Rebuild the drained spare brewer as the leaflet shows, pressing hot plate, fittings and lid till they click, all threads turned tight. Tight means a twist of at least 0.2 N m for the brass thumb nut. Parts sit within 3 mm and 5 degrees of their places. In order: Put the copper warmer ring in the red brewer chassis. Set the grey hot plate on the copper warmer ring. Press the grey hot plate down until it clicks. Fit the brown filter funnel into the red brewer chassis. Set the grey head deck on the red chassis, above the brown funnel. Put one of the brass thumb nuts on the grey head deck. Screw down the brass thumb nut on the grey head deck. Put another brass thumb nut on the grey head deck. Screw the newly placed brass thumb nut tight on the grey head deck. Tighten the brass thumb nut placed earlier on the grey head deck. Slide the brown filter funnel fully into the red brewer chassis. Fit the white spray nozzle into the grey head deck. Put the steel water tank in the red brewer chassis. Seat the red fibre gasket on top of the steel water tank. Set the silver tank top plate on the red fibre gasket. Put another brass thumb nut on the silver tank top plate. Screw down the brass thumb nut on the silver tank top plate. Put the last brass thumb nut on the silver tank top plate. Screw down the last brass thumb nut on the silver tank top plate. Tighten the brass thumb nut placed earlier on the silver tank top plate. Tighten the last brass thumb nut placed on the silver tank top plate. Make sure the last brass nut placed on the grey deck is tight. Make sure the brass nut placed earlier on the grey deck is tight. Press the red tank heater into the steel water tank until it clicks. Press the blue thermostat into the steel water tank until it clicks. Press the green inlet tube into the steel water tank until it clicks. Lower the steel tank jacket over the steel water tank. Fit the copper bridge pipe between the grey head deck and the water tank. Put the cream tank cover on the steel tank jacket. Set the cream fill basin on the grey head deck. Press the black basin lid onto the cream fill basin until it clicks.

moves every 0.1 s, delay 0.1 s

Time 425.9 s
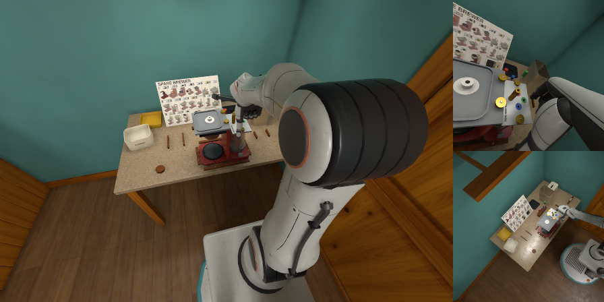C550 R523636408500600500529500596097t521485675i522644678m509562605r486557594l470555585e533531281

R501472499500499500500t500516501i500489500
R501462499500498500500t500512500i500490500
R500452500500498500500t500511500i500491500
R500446500500498500500t500512500i500489500
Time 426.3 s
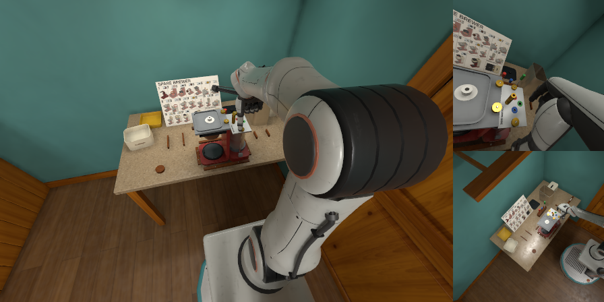C550 R524625408500600501528499596073t521503677i522632678m509562605r486557594l470555585e533530277

R501443500500498500500t500512500i500490500
R501443500499498501500t500510500i499491500
R501444501499498500500t500508496i499490497
R500443501500498500500t500509489i500490493
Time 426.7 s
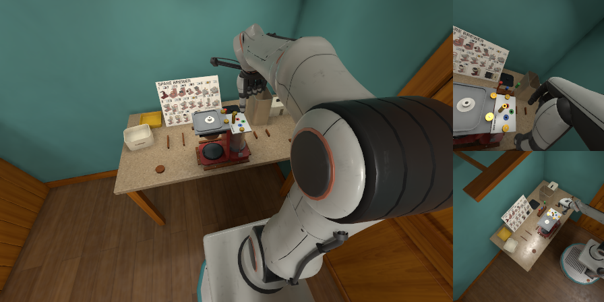C550 R523602408500600501525499597052t521517677i521619679m509562605r486557594l470555585e534530272

R500443500500498500500t501509482i501489484
R501445500499497500500t500505489i502489482
R501448501499496500500t501504490i502490487
R501453501499495500500t502508494i501497495
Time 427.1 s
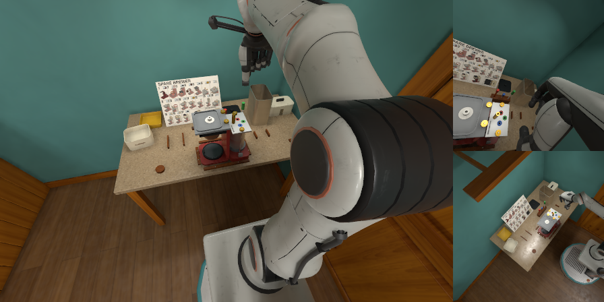C550 R524577408500600501522499598031t522529661i522602662m509562605r486557594l470555585e534530273

R500463500500492501500t501505495i500498499
R500475500500489501500i500498500
R502490500500486500500
R502505501500485500500t500501500
